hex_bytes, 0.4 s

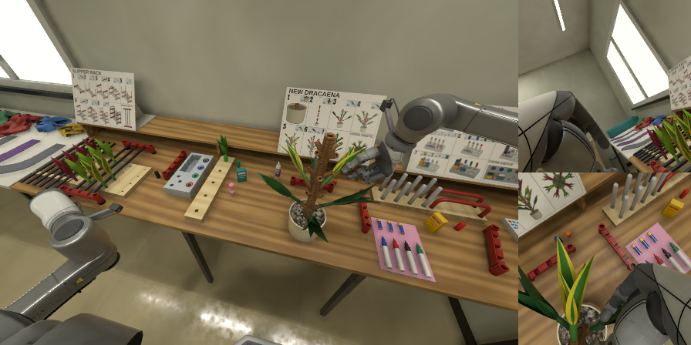R 269 405 425, -73 68 7, 68 72 15, 14, tips 15 30 134, 17 73 136, 7 47 80, -11 44 71. L -554 451 350, -55 68 48, 63 72 -30, 14, tips 15 -29 134, 17 -72 135, 7 -47 80, -11 -44 71. Base. Camera 712, 0 69 73, 100 0 0

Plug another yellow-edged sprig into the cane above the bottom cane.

57D4F27E77FD80F63ADDE8008008008008008008008008008008008007FE8007FA800800800DD1800800800800800800800800800800800800800800800
